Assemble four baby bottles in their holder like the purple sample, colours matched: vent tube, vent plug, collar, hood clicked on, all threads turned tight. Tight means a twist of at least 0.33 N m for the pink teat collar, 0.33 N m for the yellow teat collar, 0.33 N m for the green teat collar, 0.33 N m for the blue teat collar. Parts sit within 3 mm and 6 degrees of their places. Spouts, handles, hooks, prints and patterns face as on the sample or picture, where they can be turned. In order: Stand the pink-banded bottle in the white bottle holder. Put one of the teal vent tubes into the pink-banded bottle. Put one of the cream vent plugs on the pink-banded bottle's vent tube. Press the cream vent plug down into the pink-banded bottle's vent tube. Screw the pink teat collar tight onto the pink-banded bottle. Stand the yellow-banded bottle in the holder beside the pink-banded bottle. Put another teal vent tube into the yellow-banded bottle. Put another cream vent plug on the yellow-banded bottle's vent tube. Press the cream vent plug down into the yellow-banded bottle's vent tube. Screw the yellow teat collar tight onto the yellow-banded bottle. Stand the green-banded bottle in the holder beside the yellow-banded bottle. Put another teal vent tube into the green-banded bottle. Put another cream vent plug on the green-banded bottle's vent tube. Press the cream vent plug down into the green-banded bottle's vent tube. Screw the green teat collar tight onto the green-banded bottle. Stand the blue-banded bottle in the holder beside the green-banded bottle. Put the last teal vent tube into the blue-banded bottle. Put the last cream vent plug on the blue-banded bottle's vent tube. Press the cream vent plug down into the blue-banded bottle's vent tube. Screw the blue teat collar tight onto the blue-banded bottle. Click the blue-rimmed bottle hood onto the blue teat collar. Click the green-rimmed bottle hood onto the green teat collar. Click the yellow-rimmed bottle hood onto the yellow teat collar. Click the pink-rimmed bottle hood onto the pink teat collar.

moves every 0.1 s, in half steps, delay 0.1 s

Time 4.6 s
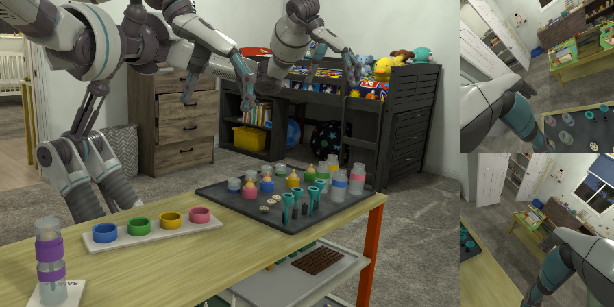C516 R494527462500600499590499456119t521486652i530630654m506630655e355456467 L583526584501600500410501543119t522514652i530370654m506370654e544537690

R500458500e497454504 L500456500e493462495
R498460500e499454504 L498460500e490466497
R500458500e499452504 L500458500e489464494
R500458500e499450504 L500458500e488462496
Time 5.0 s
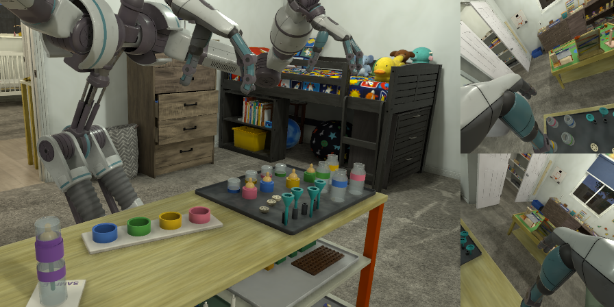C516 R493518462500600499590499456119t521486652i530630654m506630655e355446468 L583517584501600499410501544119t522514652i530370654m506370654e542529689

R500462500e501450504 L500462500e486464496
R500466500e501448504 L500468500e484468496
R500474498e505448505 L500476500e480472497
R500486498e506462503 L500488500e482484497
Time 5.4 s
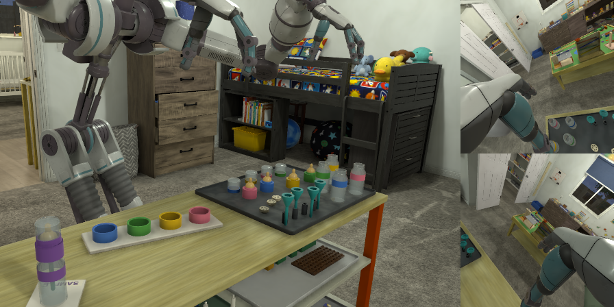C516 R494511462500600499590499456119t521486652i530630654m506630655e356435469 L583509584501600499410501543119t522514652i530370654m506370654e539522688

R502500500e506484499 L502502498500500502500e489502492
R500508500500500502500e504502499 L502508498e497510492
L502502498
L500492500500500498500
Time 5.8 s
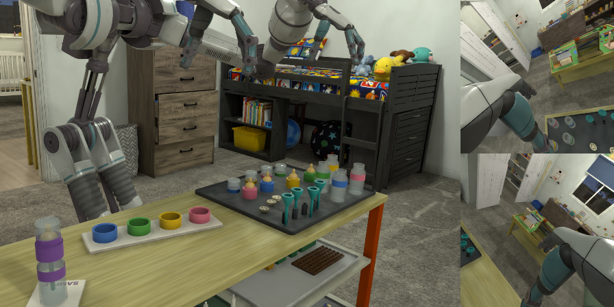C516 R494512462499600499590500456119t521486652i530630654m506630655e357433469 L583511584500600500410500543119t522514652i530370654m506370654e537523687

hold
hold
B497498494
B490494480
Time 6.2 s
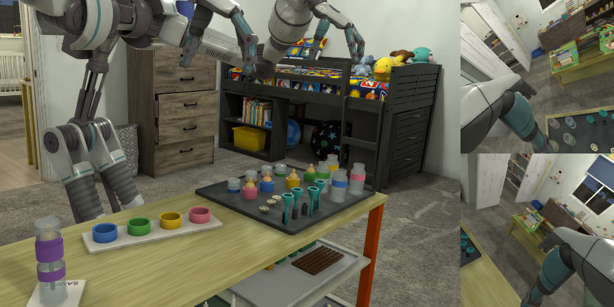C516 R493511462499600499590500456119t521486652i530630654m506630655e355433469 L583510583500600500410501544119t522514652i530370654m506370654e537522687

R498498498 B482488462
B474484446
B469481437
B466480433
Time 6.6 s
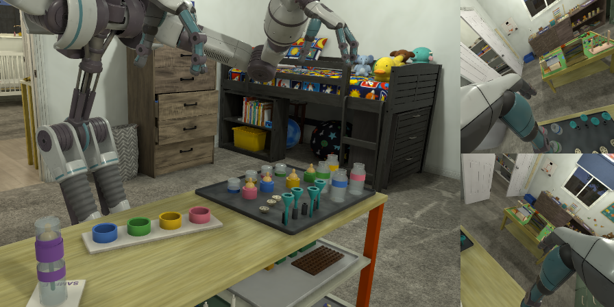C516 R464511450499600499584501446119t521486652i530630654m506630655e334433472 L567511560500600499416500554119t522514652i530370654m506370654e535522672

B468480436
R505496505500500500500 B472483444
B479487457
B488493474
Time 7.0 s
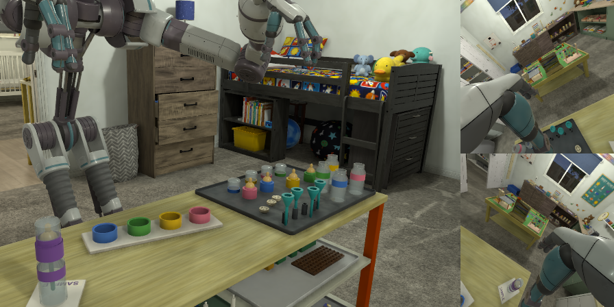C516 R410511438500600500572500431119t521486652i530630654m506630655e282434487 L532509526501600500428501569119t522514652i530370654m506370654e523522639

hold
R510502499
hold
hold
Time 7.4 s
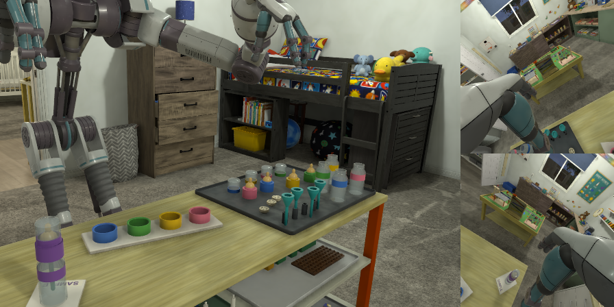C516 R408511438500600500571500430119t521486652i530630654m506630655e280434489 L532511524500600500429500570119t522514652i530370654m506370654e522522637

hold
hold
hold
hold
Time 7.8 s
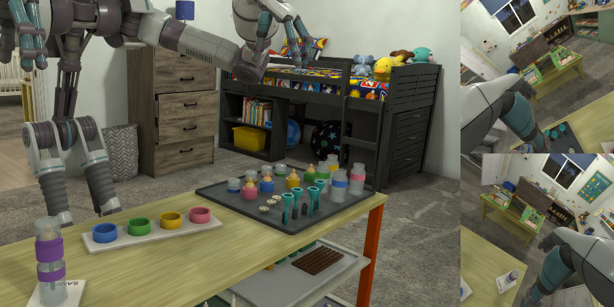C516 R406511438500600500571500430119t521486652i530630654m506630655e279433489 L530510524501600499429501570119t522514652i530370654m506370654e522522636

hold
hold
hold
R498500502
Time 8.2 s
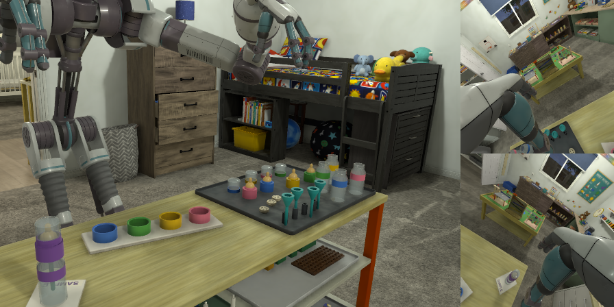C516 R407511438499600500571500430119t521486652i530630654m506630655e280434489 L531510524500600500429500570119t522514652i530370654m506370654e522522637

R498506502502500498500 L498500500
R497514504505498495500e490512501
R497520506505496493500e482518501
R495524509508496489500e480524501
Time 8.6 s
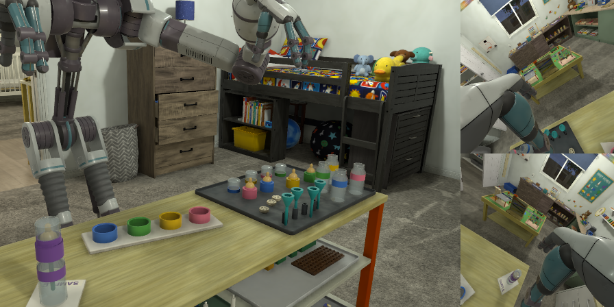C516 R407513439502600502572500430119t521486652i530630654m506630655e279435489 L531510524500600500429501570119t522514652i530370654m506370654e522522637

R494530513510496485500e476530500
R493538517512494484500e472538500
R497540522513494480500e467546501
R500544526516494476500e465554501
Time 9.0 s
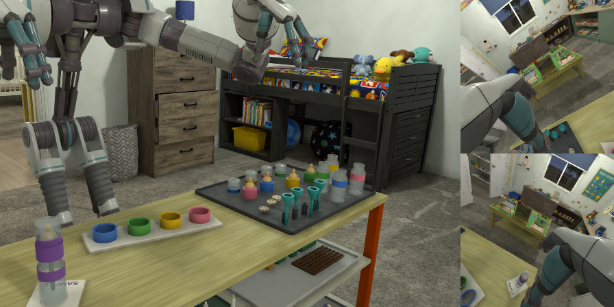C516 R406521443514598511574497433119t521486652i530630654m506630655e272443489 L531510524500600499429501570119t522514652i530370654m506370654e522522637

R504548531516494472500e465560501
R507548533517496470500e461566502
R509548538517496466500e463576503
R514546540518498462500e463582505
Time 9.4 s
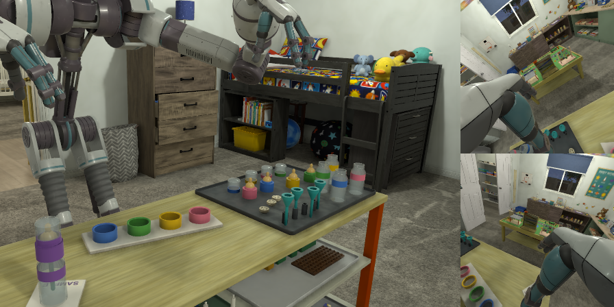C516 R408531450534591523575488435119t521486652i530630654m506630655e264457490 L531510524500600499429501570119t522514652i530370654m506370654e522522637

R520544543518500460500e469588504
R526542544518502460500e471596504
R530538545518506458500e481602503
R534536547518508458500
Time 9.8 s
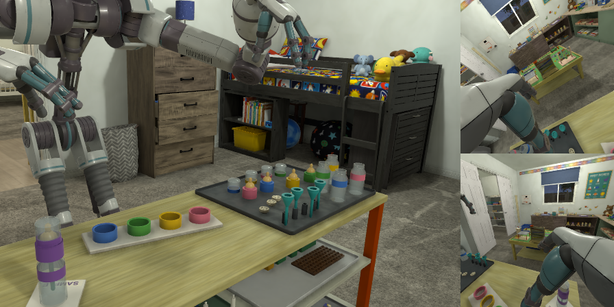C516 R414539460559574533569475431119t521486652i530630654m506630655e258476490 L531510524500600500429501570119t522514652i530370654m506370654e522523636

R535532548518510458500
R539534548518514460500
R541534549518516462500
R544530547517520464500e514608504
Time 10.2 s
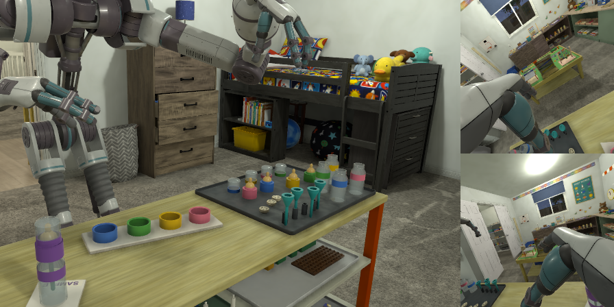C516 R421544468578552534555467423119t521486652i530630654m506630654e258493491 L531510524500600500429501570119t522514652i530370654m506370654e522522637

R541532549519520468500e524602503
R541532549520522473500e530598502
R543536553521522479500e536596503
R543538553519522483500e542592502
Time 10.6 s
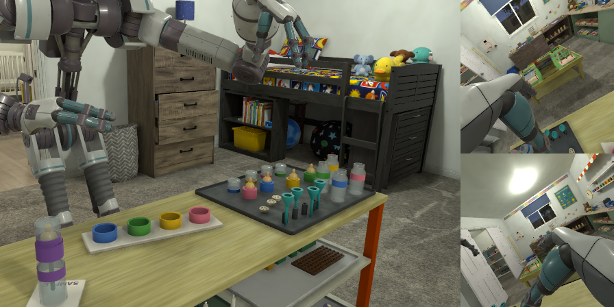C516 R431551478592529526535469412119t521486652i530630654m506630654e262515492 L531510524500600500429501570119t522514652i530370654m506370654e522522637

R540538556518520486500e546586503
R540540558519518493500e548580503
R538538560519516497500e552572504
R535538562518514501500e552564502
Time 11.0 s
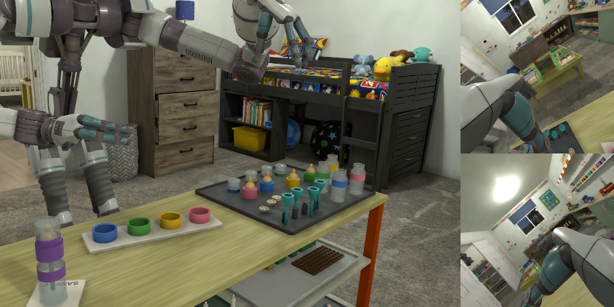C516 R439558490597518515519480404119t521486652i530630654m506630654e272533492 L531510524500600500429501570119t522514652i530370654m506370654e522522636

R531538561516512502500e552558502
R530534561514510504500e552552502
R526530560513508506500e550544503
R522530556511506508500e546538503
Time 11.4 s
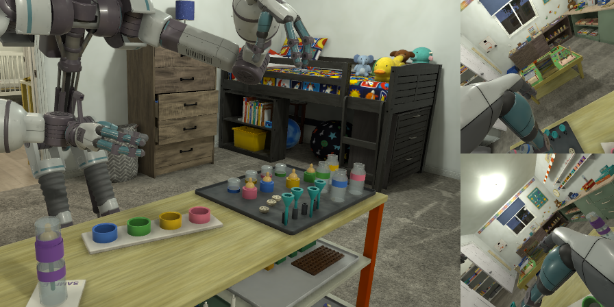C516 R446567504598519508510492401119t521486652i530630654m506630654e285549493 L531510524500600500429501570119t522514652i530370654m506370654e522522636

R519526549509504509500e542532502
R514522544507504509500e536526501
R511516538507502507500e530520500
R510514530505502505500e524514500
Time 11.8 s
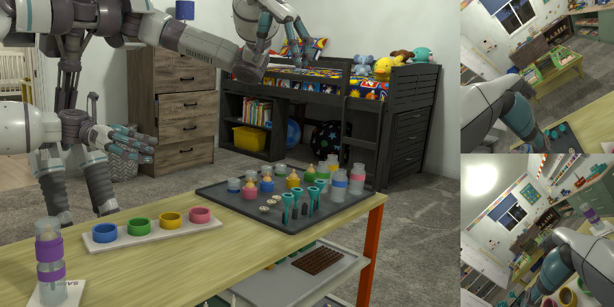C516 R450572514597524506507498400119t521486652i530630654m506630654e293555494 L531510524500600500429501570119t522514652i530370654m506370654e522522636

R505510521503500505500
R504504513
hold
hold
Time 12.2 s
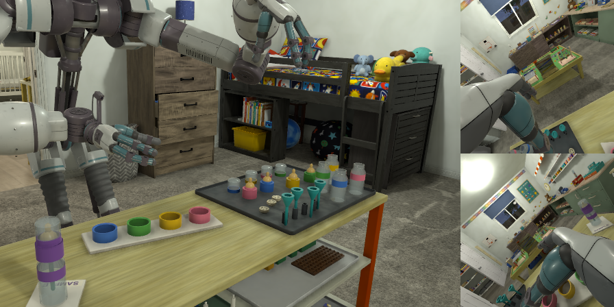C516 R450574517596526506506500400119t521486652i530630654m506630654e296556494 L531510524500600500429501570119t522514652i530370654m506370654e522522637

hold
hold
R502516500t500501500i500499500m500499500 L513510510t500499500i500501500m500501500
R508538499t500504501i500496501m500495500 L527524520t500496501i500504501m500505500
R516564500t500508501i500492501m500492500 L548544533t500492501i500508501m500508500
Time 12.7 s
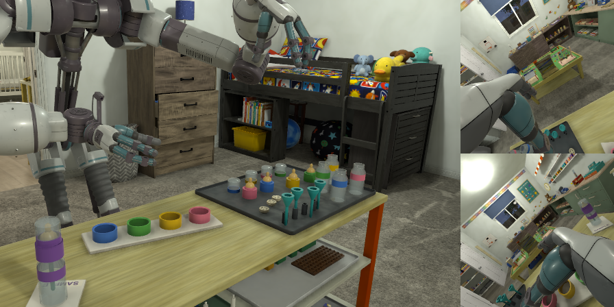C516 R450575517596526506507500400119t521487652i530629654m506630654e296556494 L532511525500600500429501570119t522513652i530371654m506370654e522523638

R524582501t500510501i500490501m500490500 L560556543t500490501i500510501m500510500
R526592502t500511500i500490500m500489500e527540524 L571566551t500489500i500510500m500511500
R526588502t500511500i500490500m500489500e529538522 L573568553t500490500i500510500m500511500
R522570501t500511500i500490500m500489500e523530520 L573570553t499489500i500510500m500511500
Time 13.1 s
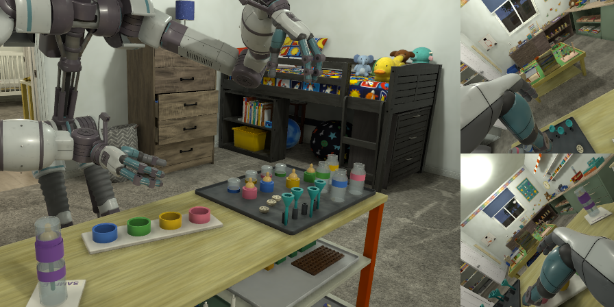C516 R455591517596526507507500400100t522498653i530618655m506619654e299564499 L544522533500600500429500570100t522502653i530382655m506381654e522528650

R514548502t500507500i500489500m500489500e518520515 L573568553t499489500i500511500m500511500
R506522501t500506500i500496500m500495500 L573568555t500494500i500509500m500505500
Rt500505500i500497500m500496500 L573570555t500496500i500503500m500505500
R500500500i500499500m500499500 L573570553500498500500t500496500i500503500m500504500
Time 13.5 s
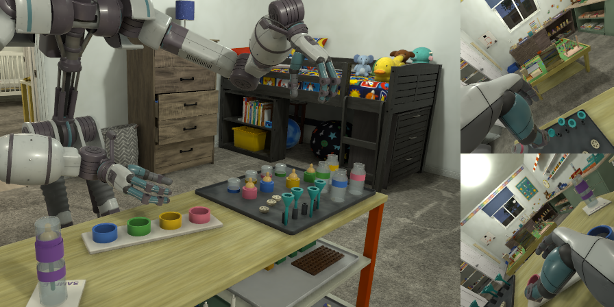C516 R458602517597525506507500400077t522509653i530606655m506606654e303568502 L561538546500600500429500570075t521490653i530396655m506394654e519533668

Rt500512500i500492500m500495500 L573568553m500502500
Rt500501500i500499500m500499500 L575568553t501486499i500510499m500504499
L573568553t500499500i500501500m500501500e492502543
L573568553i500498500
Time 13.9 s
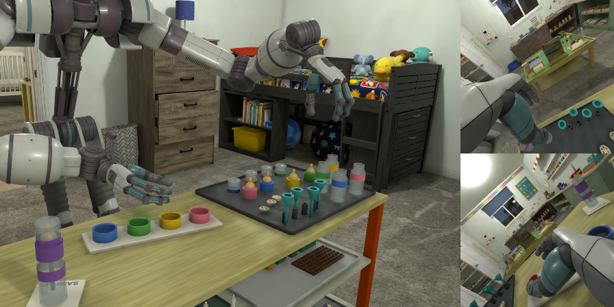C516 R458602517596526506507500400067t522516653i530602655m506603655e303568502 L577553557500600500429500570061t522481653i530402654m506398654e517534678

L573568553
L573570553
Rt500499500 L573568553
L573568553
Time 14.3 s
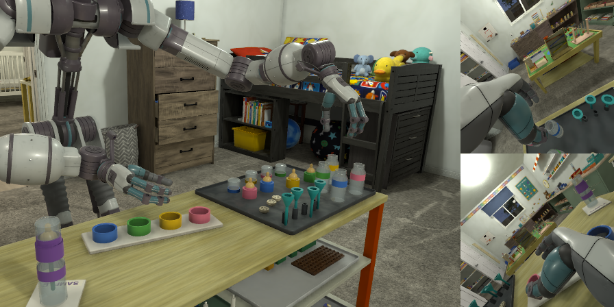C516 R458602517596526506507500400071t521512653i530604655m506604654e303568502 L593567568499600500429500570067t521486653i530398655m506398654e515536683

L573568553
L571566551
L564562548
L549548536
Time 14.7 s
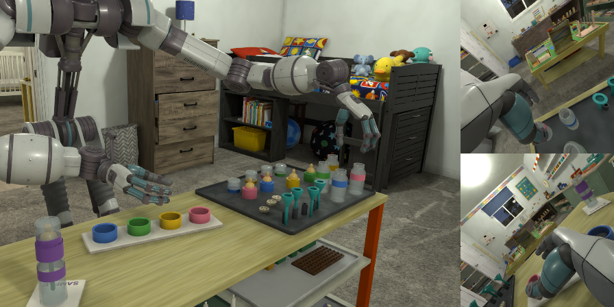C516 R458602517596526506507500400072t521512653i530604655m506604654e303568502 L606580578499600500429500570068t521486653i530398655m506398654e514537683

L533530523
L517514511
L505504505
hold
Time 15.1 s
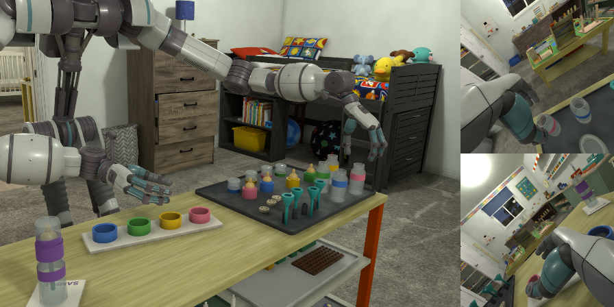C516 R458602517596526506507500400072t521512653i530604655m506604654e303568502 L614588584500600499429500570068t521486653i530398655m506398654e514539682

hold
L500512500
L500526502
L500546502
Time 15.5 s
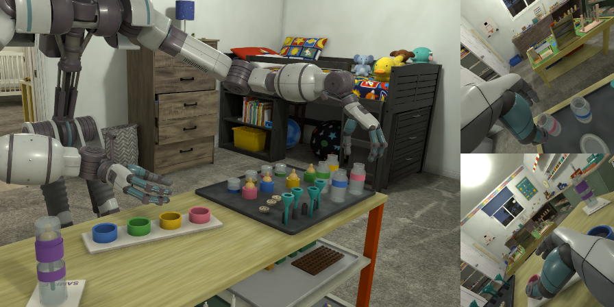C516 R458602517596526506507500400072t521512653i530604655m506604654e303568502 L614588584500600500428500570068t521486653i530398655m506398654e514539682

L500558500e495514493
L500564500
L500556500
L500544500
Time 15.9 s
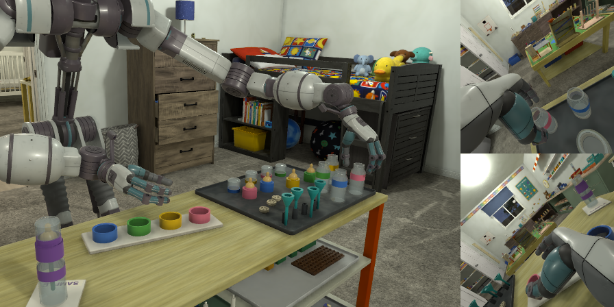C516 R458602517596526506507500400072t521512653i530604655m506604654e303568502 L614601584500600500428500570068t521486653i530398655m506398654e512543680

L500528500
L500514500
hold
hold
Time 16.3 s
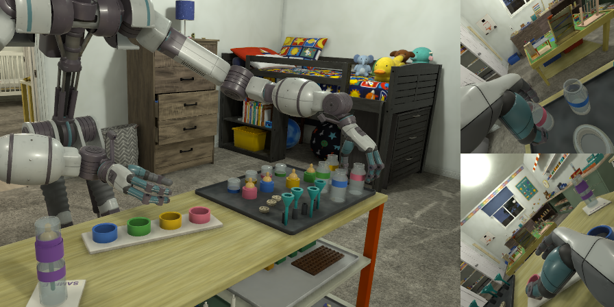C516 R458602517596526506507500400072t521512653i530604655m506604654e303568502 L614606584500600500428500570068t521486653i530398655m506398654e512544679

hold
Lt500496500i500503500m500503500
Lt500495500i500505500m500505500
Li500505500m500505500
Lt500496500i500505500m500505500
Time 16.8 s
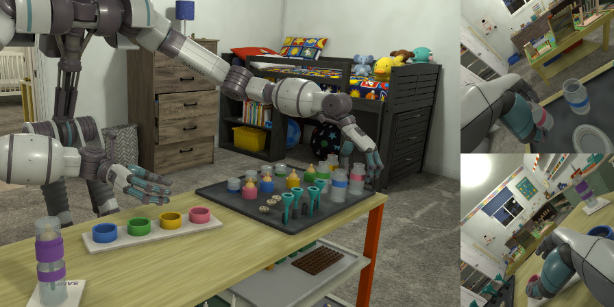C516 R458602517596526506507500400072t521512653i530604655m506604654e303568502 L614606584500600500428500570059t521482653i530402655m506402654e512544679

Lt500496500i500505500m500505500
Li500505500m500505500
Lt500496500i500505500m500505500
Lt500496500i500505500m500505500
